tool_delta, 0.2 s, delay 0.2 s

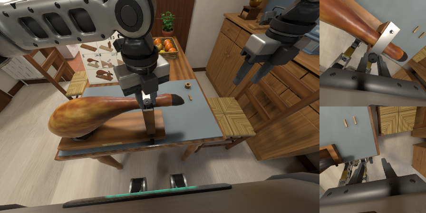R 270 221 271, 0 100 0, 99 0 11, 50. L -37 249 204, 0 100 0, 89 0 46, 27. Base. Head -5 53. Camera 1266, 0 80 60, 100 0 0

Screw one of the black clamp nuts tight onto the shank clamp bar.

R500500500 L502501500501500573473 B500500500
